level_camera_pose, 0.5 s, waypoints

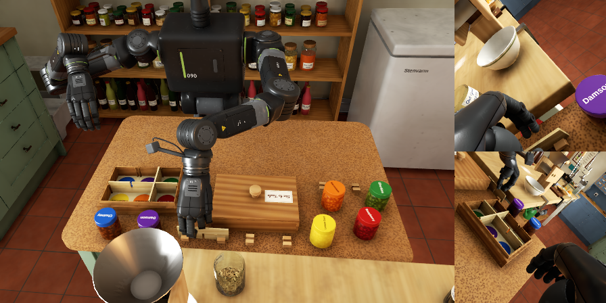R -410 593 837, 4 99 -13, 28 -14 -95, 60, tips 14 9 124, 21 84 125, 4 84 125, -13 85 122, -28 87 109. L -107 675 511, 1 100 3, 9 -4 100, 19, tips 15 -30 125, 23 -64 125, 7 -64 125, -10 -40 66, -21 -39 60. Base. Camera 1590, -2 66 75, 100 3 0
R398648459504599487528486405060t500500500i500500500m500500500r500500500l500500500 L473669378501600503509496600019t500500500i500500500m500500500r500500500l500500500 B500500500

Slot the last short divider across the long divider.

Rr500499500 L473673378501600504509496600019
